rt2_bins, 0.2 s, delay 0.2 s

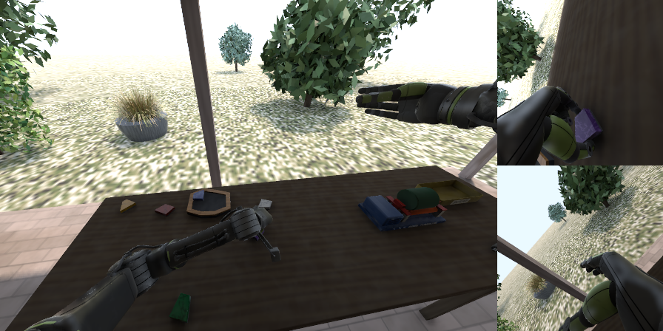R 534 -200 479, 40 90 -15, 91 -42 -8, 96, tips 15 -12 123, 21 106 124, 4 106 125, -13 107 122, -28 104 102. L 473 25 18, 20 26 -95, -79 61 1, 30, tips 15 -15 124, 15 -77 125, 6 -44 74, -10 -40 66, -21 -39 59. Base. Camera 109 10 567, 81 10 -58, 12 -99 0

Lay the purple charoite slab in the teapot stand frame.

0 128 128 128 128 128 128 0 128 128 128 128 128 128 128 128 128 128 128 128 128 128 128 128 128 128 128 128 128 222 129 121 127 129 134 127 128 128 127 128 128 127 128 128 126 128 128 128
